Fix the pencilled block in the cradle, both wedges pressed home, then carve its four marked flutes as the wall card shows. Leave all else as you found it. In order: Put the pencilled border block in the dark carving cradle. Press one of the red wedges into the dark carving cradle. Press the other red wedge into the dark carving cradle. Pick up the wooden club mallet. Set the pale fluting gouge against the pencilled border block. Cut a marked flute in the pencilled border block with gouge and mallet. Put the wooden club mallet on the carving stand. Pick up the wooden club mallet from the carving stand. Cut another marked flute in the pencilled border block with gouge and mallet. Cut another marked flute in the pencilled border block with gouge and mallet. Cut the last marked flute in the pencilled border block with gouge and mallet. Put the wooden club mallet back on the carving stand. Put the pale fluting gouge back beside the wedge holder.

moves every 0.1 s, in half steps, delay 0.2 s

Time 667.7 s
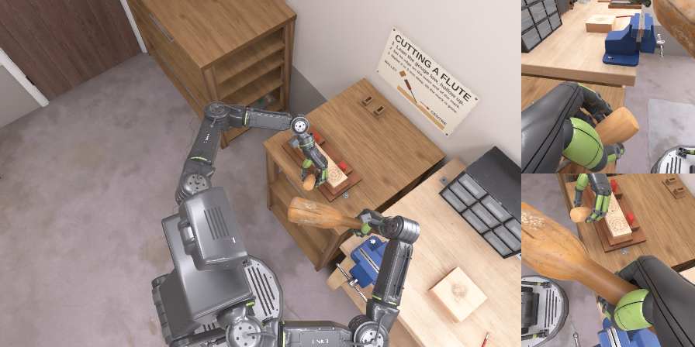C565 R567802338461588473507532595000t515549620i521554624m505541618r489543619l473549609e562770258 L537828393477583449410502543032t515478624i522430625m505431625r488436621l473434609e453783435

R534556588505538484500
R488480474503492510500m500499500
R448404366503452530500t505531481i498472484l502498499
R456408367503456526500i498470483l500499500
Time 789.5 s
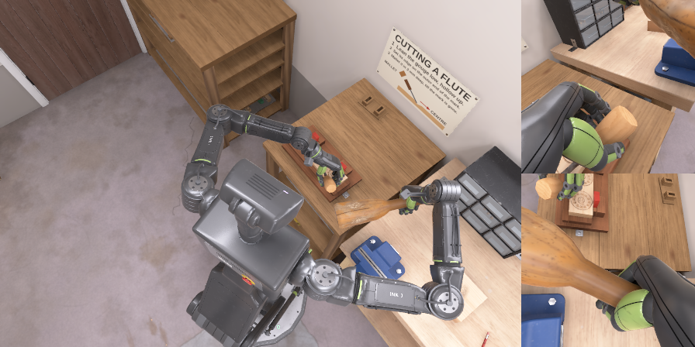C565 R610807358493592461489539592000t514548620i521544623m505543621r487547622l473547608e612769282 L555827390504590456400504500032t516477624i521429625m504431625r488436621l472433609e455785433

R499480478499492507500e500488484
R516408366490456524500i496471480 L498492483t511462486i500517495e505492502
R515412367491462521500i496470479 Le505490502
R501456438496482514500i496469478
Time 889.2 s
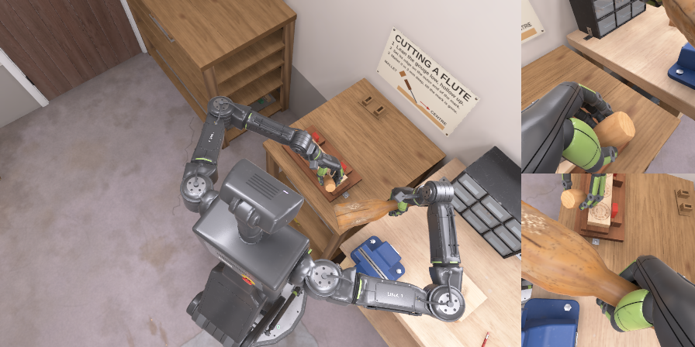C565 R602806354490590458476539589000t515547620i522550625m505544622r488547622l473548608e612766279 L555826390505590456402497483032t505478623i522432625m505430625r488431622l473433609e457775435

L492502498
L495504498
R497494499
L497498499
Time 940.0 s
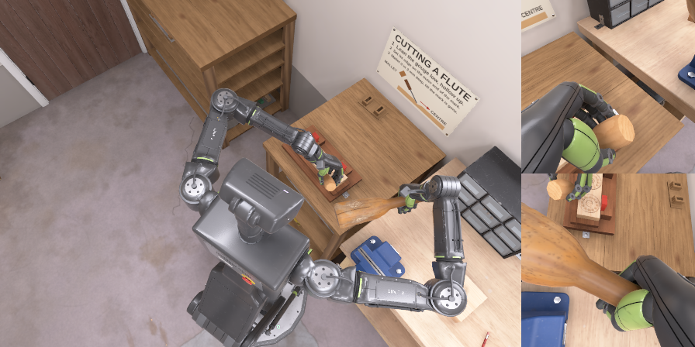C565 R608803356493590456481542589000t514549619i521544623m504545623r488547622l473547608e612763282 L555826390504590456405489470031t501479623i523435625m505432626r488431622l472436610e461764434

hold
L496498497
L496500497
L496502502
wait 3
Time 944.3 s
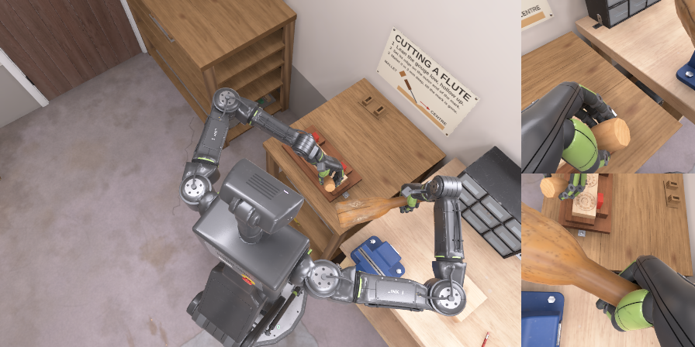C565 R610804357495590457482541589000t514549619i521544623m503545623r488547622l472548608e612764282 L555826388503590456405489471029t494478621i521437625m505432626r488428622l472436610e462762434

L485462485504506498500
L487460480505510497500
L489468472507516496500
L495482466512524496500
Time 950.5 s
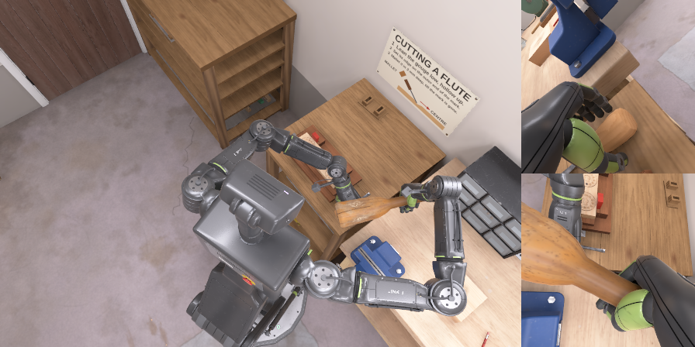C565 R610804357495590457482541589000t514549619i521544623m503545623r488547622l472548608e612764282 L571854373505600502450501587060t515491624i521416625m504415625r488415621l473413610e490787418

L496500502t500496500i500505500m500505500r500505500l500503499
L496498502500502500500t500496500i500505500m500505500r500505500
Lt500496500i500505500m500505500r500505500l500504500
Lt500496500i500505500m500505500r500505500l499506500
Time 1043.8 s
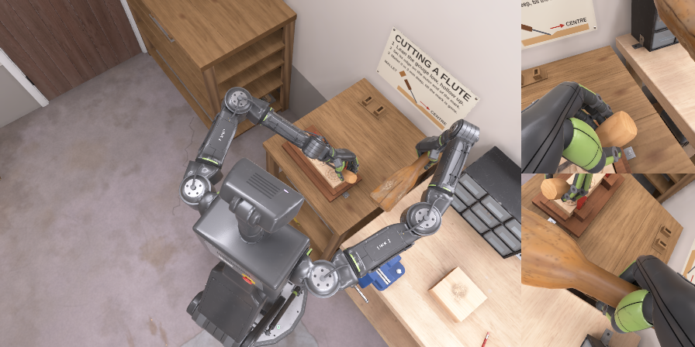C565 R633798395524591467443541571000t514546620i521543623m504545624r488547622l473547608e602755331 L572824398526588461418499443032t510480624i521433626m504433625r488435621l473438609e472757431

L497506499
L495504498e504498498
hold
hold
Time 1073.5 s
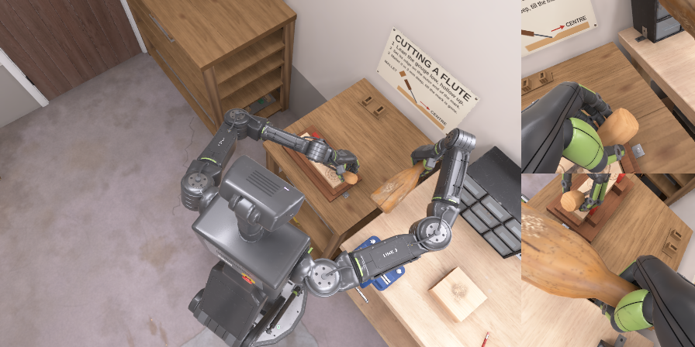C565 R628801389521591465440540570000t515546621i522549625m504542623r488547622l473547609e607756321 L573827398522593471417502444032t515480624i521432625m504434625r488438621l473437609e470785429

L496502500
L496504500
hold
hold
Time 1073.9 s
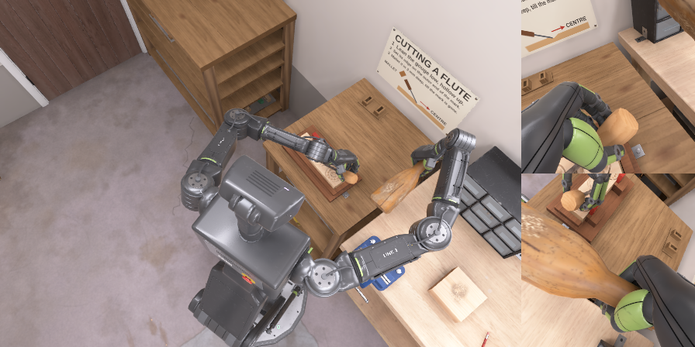C565 R628801389521591465440540570000t515546621i522549625m504542623r488547622l473547609e607756321 L573827398522593471417502444032t515480624i520432625m504434625r487438622l473437609e470785429

hold
L496490497498502501500
L495486498496504502500
L496488500495506503500
L496492500495508503500e502486504
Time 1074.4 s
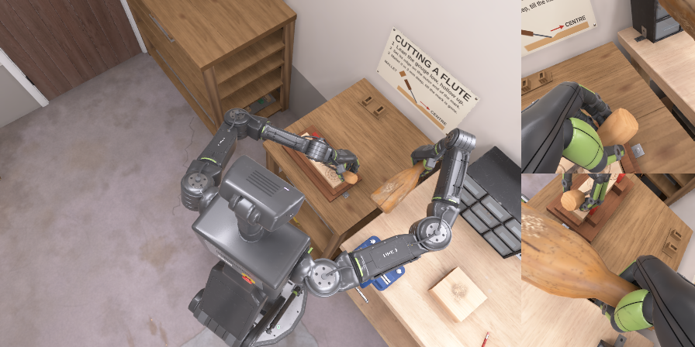C565 R628801389521591465440540570000t515546621i522549625m504542623r488547622l473547609e607756321 L573826398521593469416501445032t515480624i520432625m504434625r487438622l473437609e470784429

L495494498495508503500
L495498498495506503500
L495502498
L496504500
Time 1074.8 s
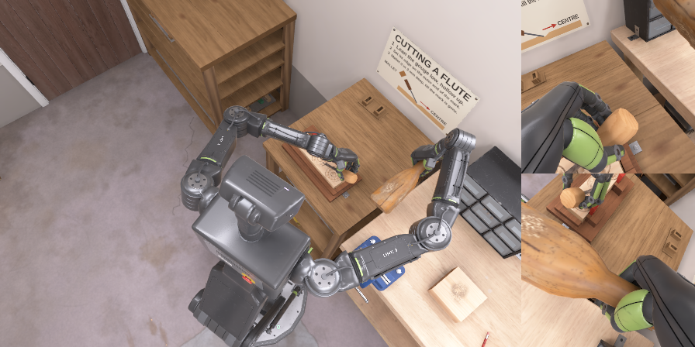C565 R628801389521591465440540570000t515546621i522549625m504542623r488547622l473547609e607756321 L572825398517592465414497450032t515480624i520432625m504434625r487437622l473437609e470782430

L495502498501500502500
Rt509534478i495465476
hold
L497498499
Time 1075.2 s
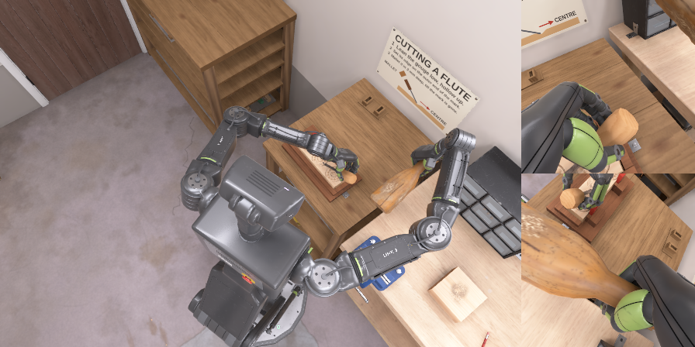C565 R628801389521591465440540570000t515546621i522549625m504542623r488547622l473547609e607756321 L572826398516592464413495450032t515480624i520432625m504434625r487437622l473437609e470782429

R488498507499502503500
R463522554506516499500
R434548606513530495500 L497498499
R419566623518538495500
R431556596517532498500 L496498500
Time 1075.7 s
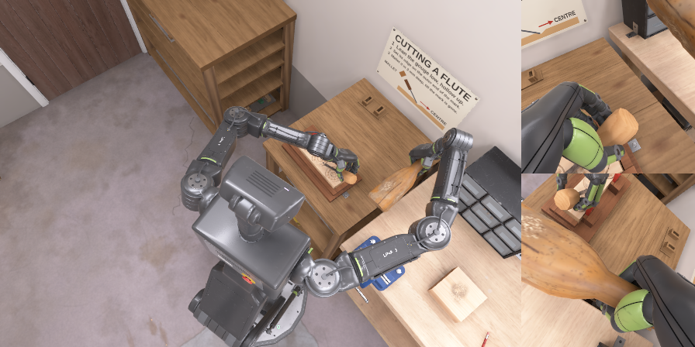C565 R626803393521592467444539573000t514546621i522548625m504542623r488547622l473547609e607758323 L572827398515592464413495450032t515480624i520432625m504434625r487437622l473437609e470782429

R510476476494494506500e503488496
R582396374476460511500t511537478i496469479l501498499e513446470
R583400376480466509500t510536478i495468478 Lt510460486
R533452439489484508500t509535479i495465476
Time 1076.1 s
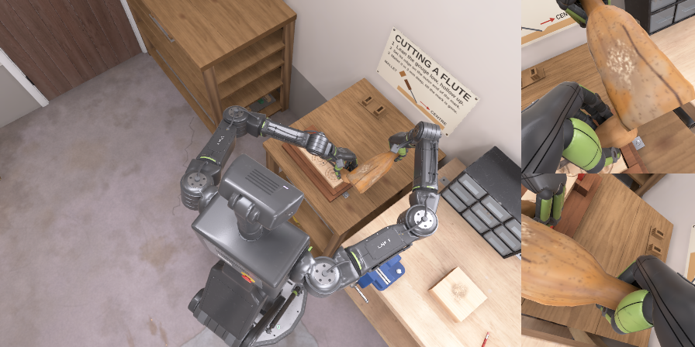C565 R617812408519593469454536581000t514546620i521546624m504542623r488547622l473548609e604762330 L571827399516592464413495450032t510480624i520434625m504433625r487435622l473437609e470783429

R501486488t510535478
Ri495465476
hold
hold
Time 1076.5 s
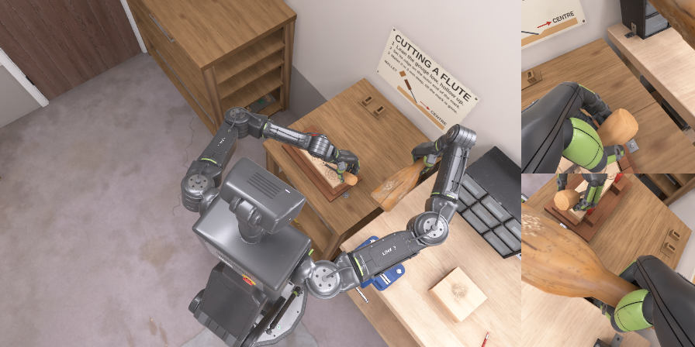C565 R629799391522591465441541569000t514546621i522548625m504542623r488547622l473547608e605755326 L573827397515592464413495450032t515480624i520432625m504433625r487437622l473437609e470782429

hold
hold
L498496496
L498496496t504461486
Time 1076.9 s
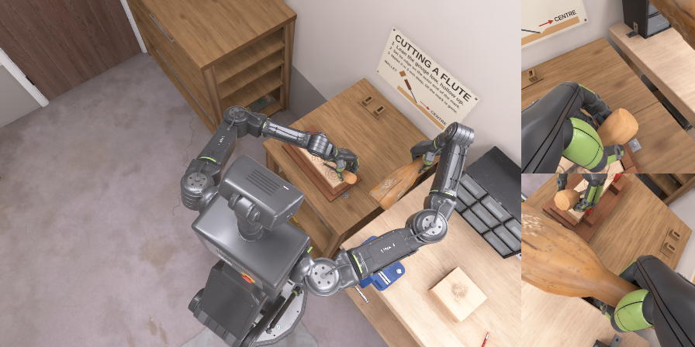C565 R628799392522591464441542569000t515546621i522548625m504542623r488547622l473547608e605755326 L572827398516592464413495450032t515480625i520432625m504433625r487437622l473437609e470782429

hold
hold
hold
hold
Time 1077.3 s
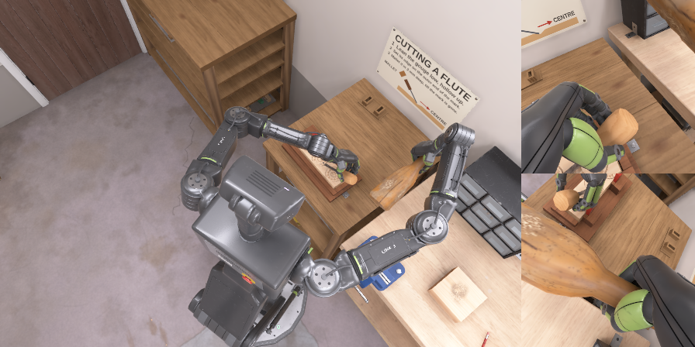C565 R629799392522591464441542569000t515546621i522548625m504542623r488547622l473547608e605755326 L572827397516592464413495450032t515480625i520432625m504433625r487437622l473437609e471782429

L496492497
L495488498
L496494500
L496504500
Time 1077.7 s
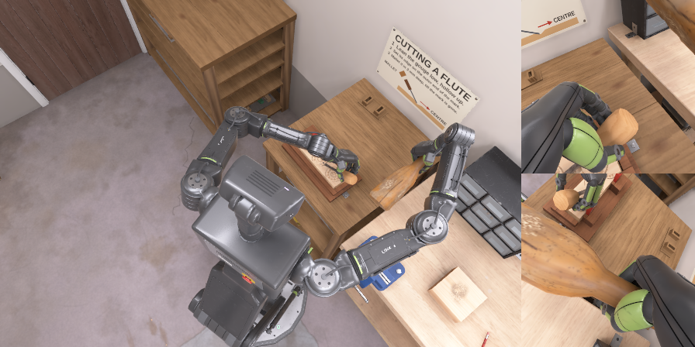C565 R629799392522591464441542569000t515546621i522548625m504542623r488547622l473547608e605755326 L572826397515592464413495450032t515480625i520432625m504433625r487437622l473437609e471782429

hold
hold
hold
hold
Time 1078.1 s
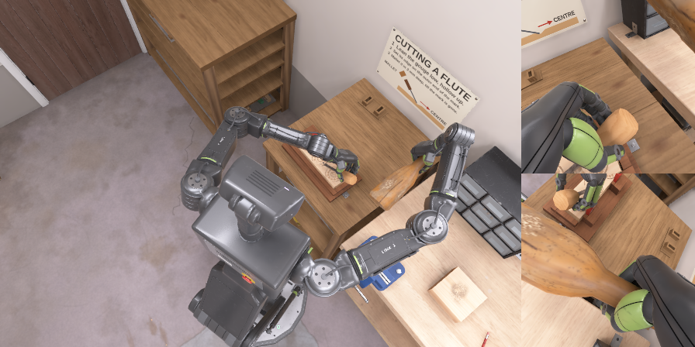C565 R629799392522591464441542569000t515546621i522548625m504542623r488547622l473547608e605755326 L572827397516592464413495450032t515480625i520432625m504433625r487437622l473437609e470783429

hold
L495498503
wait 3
L497492499
L497488499
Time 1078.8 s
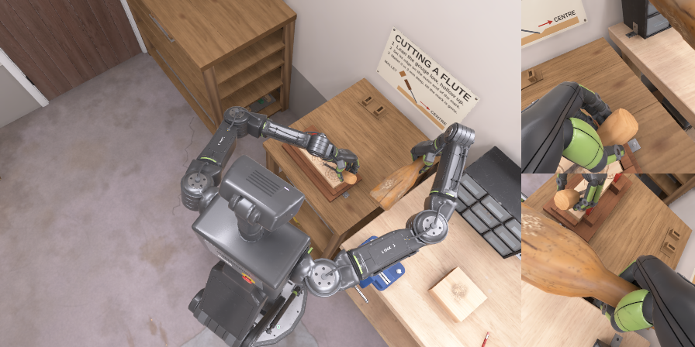C565 R629799392522591464441542569000t515546621i522548625m504542623r488547622l473547608e605755326 L572827398516592464413495450032t515480625i520432625m504433625r487437622l473437609e470783429

L497494499
L497502499
hold
hold
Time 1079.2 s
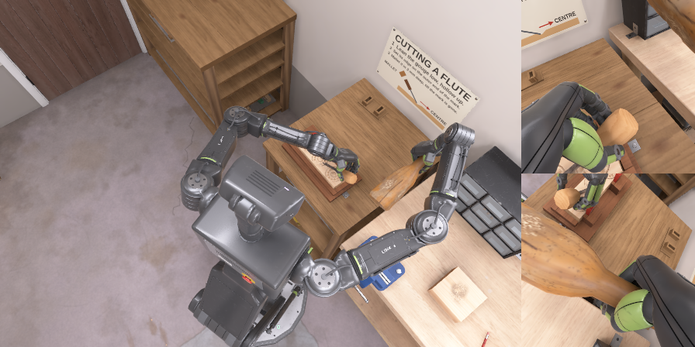C565 R629799392522591464441542569000t515546621i522548625m504542623r488547622l473547608e605755326 L572826398516592464413495450032t515480625i520432625m504433625r487437622l473437609e470782429

hold
L496492500t503461486i501523492m499508498
L496488500
L496494500
L496502497
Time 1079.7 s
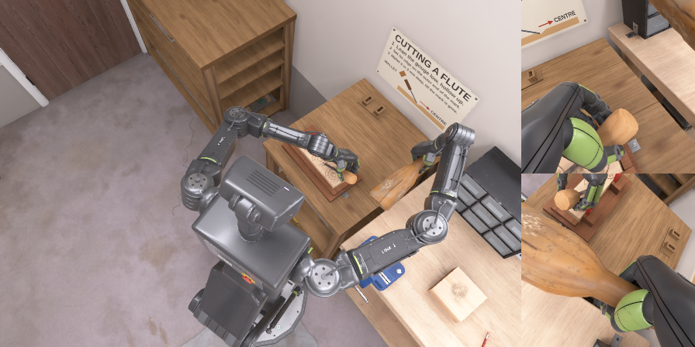C565 R629799392522591464441542569000t515546621i522548625m504542623r488547622l473547608e605755326 L572826398515592464413495450032t514480624i521432625m504433625r487437622l473437609e470782429

L496504497
hold
hold
hold
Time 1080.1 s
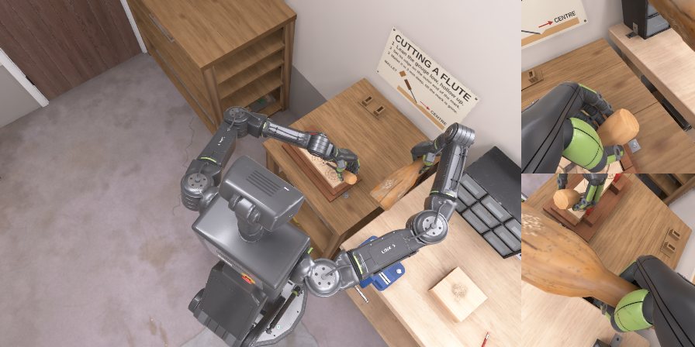C565 R629799392522591464441542569000t515546621i522548625m504542623r488547622l473547608e605755326 L572826398516592464413495450032t514480624i523433625m503433626r487437622l473437609e470783429

L498494501496500502500
L498490501496498505500
L498490501495496507500
L498496501495496507500
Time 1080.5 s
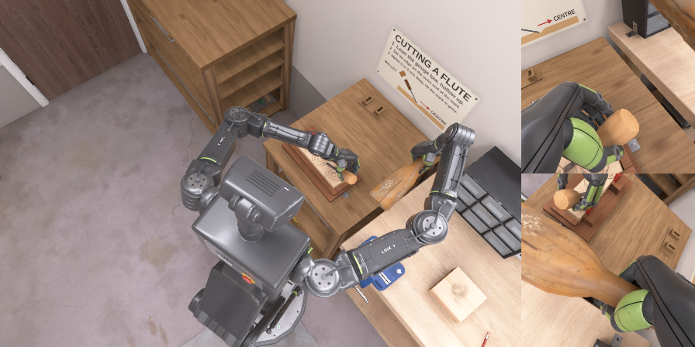C565 R629799392522591464441542569000t514546621i522548625m504542623r488547622l473547608e605755326 L572826398514592463414493450032t514480624i523433625m503433626r487437622l473437609e471782429

L498502501
L497504499499500503500t505461486i497522492
hold
L496500500
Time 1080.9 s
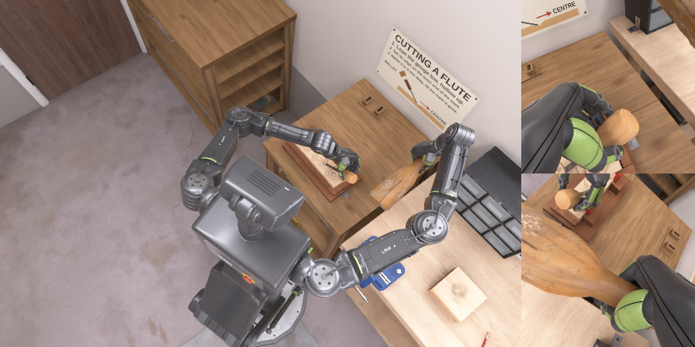C565 R629800392522591464441542569000t514546621i522548625m504542623r488547622l473547608e605755326 L573826398511591461415489449032t514480624i523433625m503433626r487437622l473437609e472781429

hold
hold
R468528549508512502500 L496498497
R441562598518526499500
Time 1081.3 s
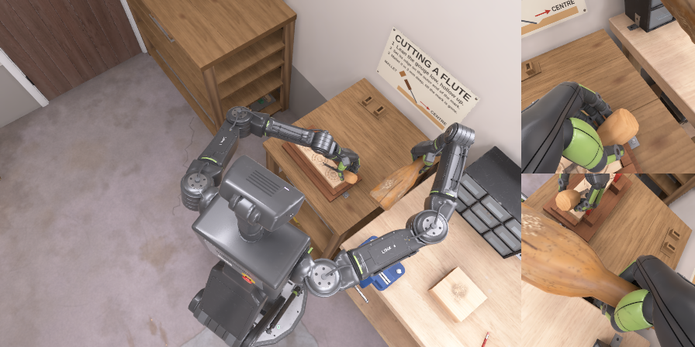C565 R629799392522591464441542569000t514546621i522548625m504542623r488547622l473547608e605755326 L573827399510591461415488449032t514480624i521432625m503433626r487437622l473437609e473781429

R421580620521536498500 L497500499
R433558591518530499500e486530528
R508476477496492505500e501488497
R581398377475460509500i496469478e508450482 Lt510461486
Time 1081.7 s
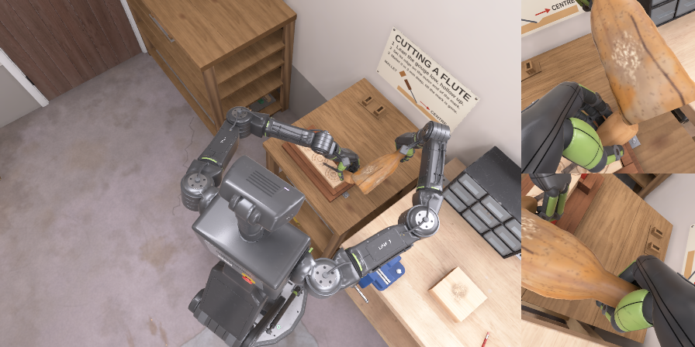C565 R618813410519594472456534583000t514546621i521546624m504542623r488547622l473547608e603762331 L572828399510592461415487449032t512480624i520433625m503433626r487436622l473437609e472782429

R583404380478466510500i495467477e506454486
R534452441489484508500i495465476
hold
R490492503
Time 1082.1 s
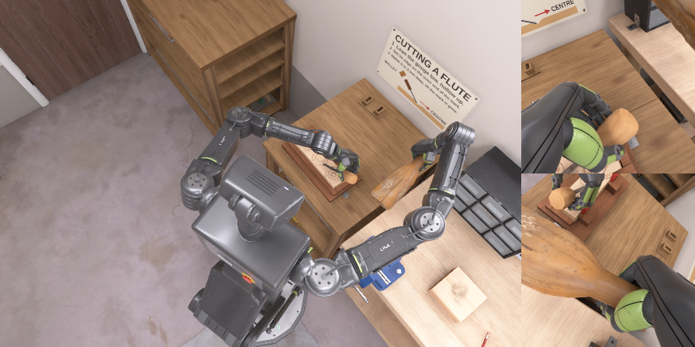C565 R630800393522592467439540569000t514547620i522548625m504542623r488547622l473547608e604756328 L573827398510592461415488449032t515480624i520432625m503433626r487437622l473437609e473782429

hold
hold
hold
Lt503462486i500524492m501509497
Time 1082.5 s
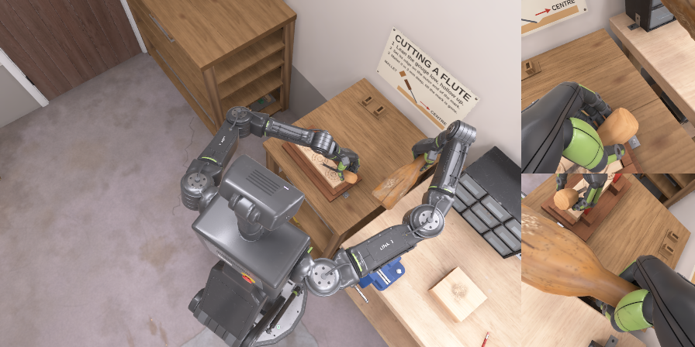C565 R630800394523591465439541568000t514547620i522548625m504542623r488547622l473547608e604755329 L572827399511591461415488449032t516479624i520432625m503433626r487437622l473437609e472782429

L498496496
R492494498 L498496496
hold
hold
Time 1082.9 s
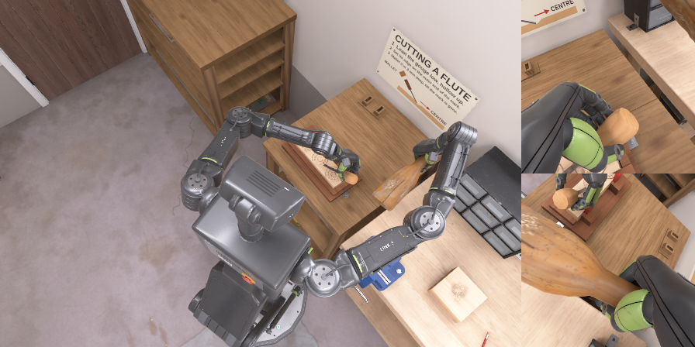C565 R630800393523591466439541568000t514547620i522548625m504542623r488547622l473547608e604755329 L573827398510591461415488449032t515480624i522432625m503433626r487437622l473437609e473782429

hold
hold
L498492501
R492494498 L499488503
L499494503
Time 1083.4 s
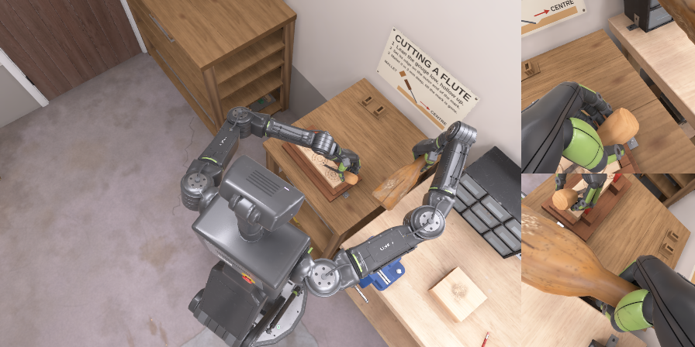C565 R630800393523591466439541568000t514547620i522548625m504542623r488547622l473547608e604755329 L573827398510591461415488449032t515480624i522432625m503433626r487437622l473437609e473782428

L498502501
R494494497 L497504499
L497500499
hold
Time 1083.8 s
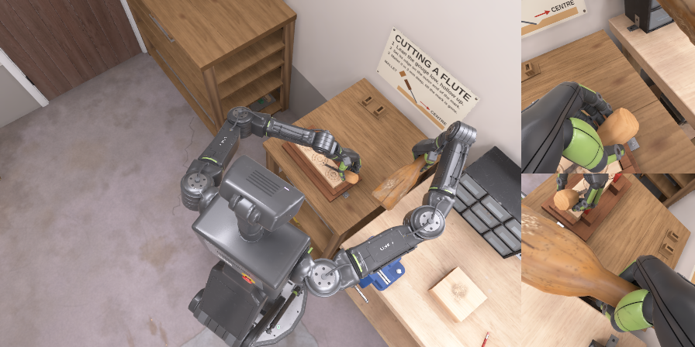C565 R630800394523591466439541568000t514547620i522548625m504542623r488547622l473547608e604755329 L573827398510591461415488449032t515479624i522432625m503433626r487437622l473437609e473782428

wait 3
L496496500
L495498503
hold
hold
Lt502462486i498524491m501510496r500503500
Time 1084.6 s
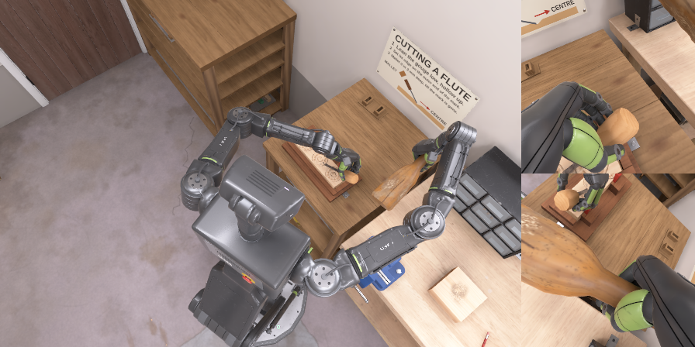C565 R630800394523591466439541568000t514547620i522548625m504542623r488547622l473547608e604755329 L573827399510591461415488449032t515479624i522432625m503433626r487437622l473437609e473782428

hold
R483506516502506504500
R459538563512520501500 Lr501505499
R434568601520532499500
R419576612522536499500 Lr500503499
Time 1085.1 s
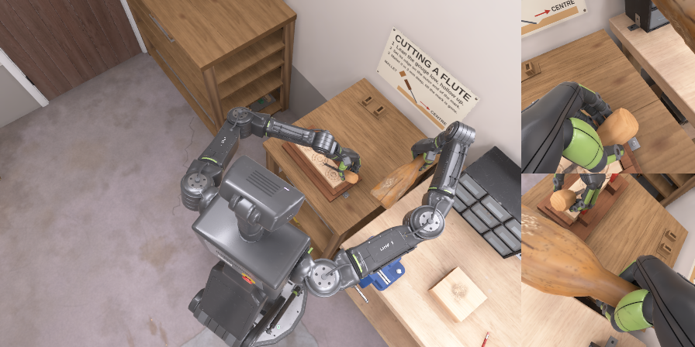C565 R629802397522592467442539571000t514547620i522548625m504542623r488547622l473547608e604756329 L573827399510591461415488449032t514479624i521432625m504433626r487437622l473437609e473782428

L496498500
R530456450489484506500t511535478e503476494 L501494493
R591394374475462509500t512536477i496470479e506440486 Lt512461486i500520492m501509496r501508498
R578412392481470508500i495467477
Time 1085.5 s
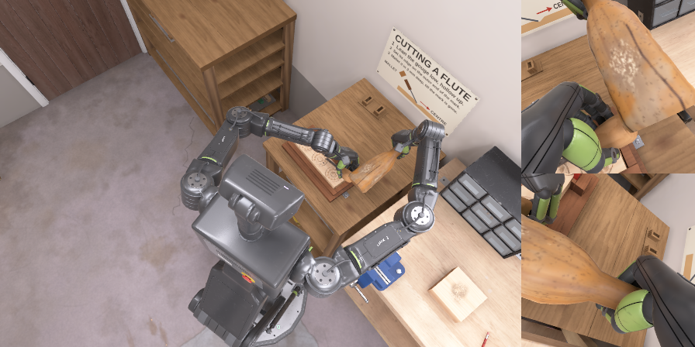C565 R618814413519594473452533582000t514546621i521545624m504542623r488547622l473548608e601764334 L573828400510592461415488449032t508480624i520434625m504433626r487434623l473437609e472782429

R526460452490486507500i495465476
Rt511534478 Lt506461486i499522492m500509497r500503499
hold
hold
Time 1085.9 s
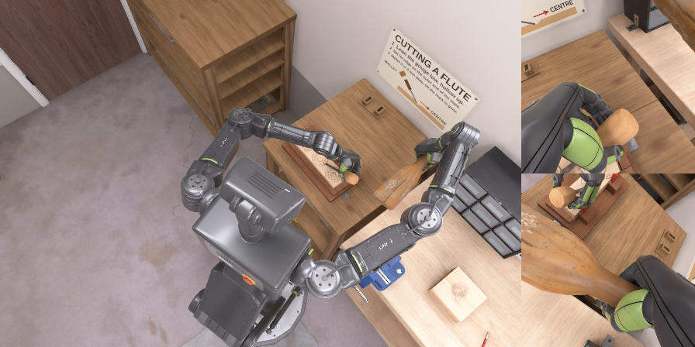C565 R633801395522592468438539568000t515547620i522548625m504542623r488547622l473547608e602755332 L574827398510592461415488449032t514480624i521432625m504433625r487437623l473437609e473782428

hold
L497496495
hold
L496496497
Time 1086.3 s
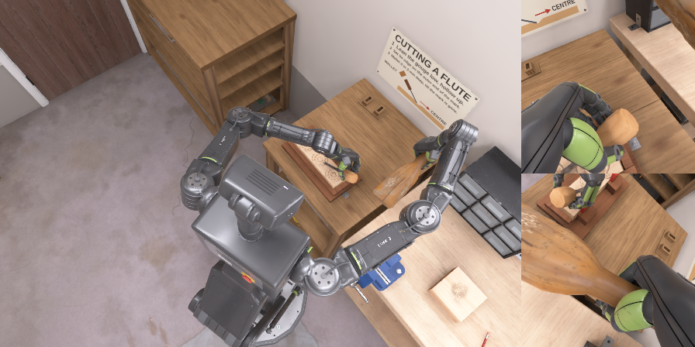C565 R632800396523592467438540568000t515547620i522548625m504542623r488547622l473547608e602755332 L573827399511591461415488449032t514480624i521432625m504433625r487437623l473437609e473782428

L496496497
hold
hold
hold
